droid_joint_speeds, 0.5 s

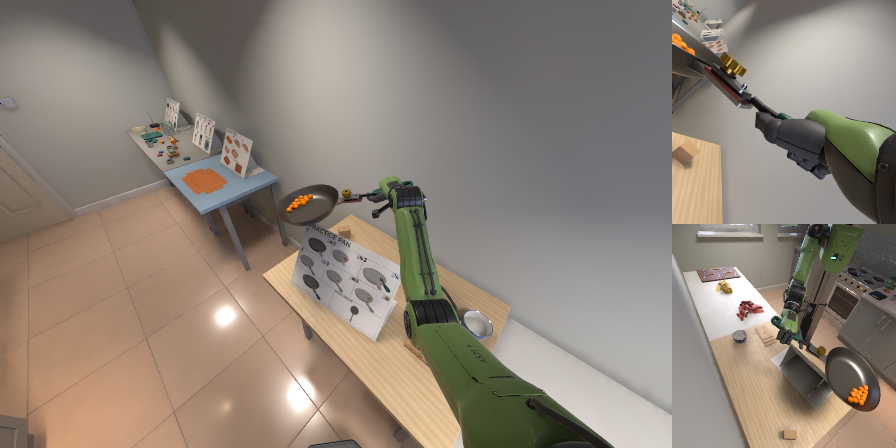R joints 43 8 77 -56 -12, 762 -255 395, 44 -26 -86, 90 13 42, 0, tips 77 70 82, 21 41 63, 6 40 63, -11 37 58. Torso joints 948. Base. Head -6 41. Camera 137 -9 850, 75 -7 -66, -10 -100 0

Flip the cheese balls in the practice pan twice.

[-0.01, 0.01, 0.01, 0.00, 0.19, 1.00, 0.000, 0.000, 0.000, 0.000, 0.000, 0.000, 0.000, 0.000, 0.000, 0.000, 0.000, 0.000, 0.000, 0.000, 0.000, 0.000, 0.00, 0.00]
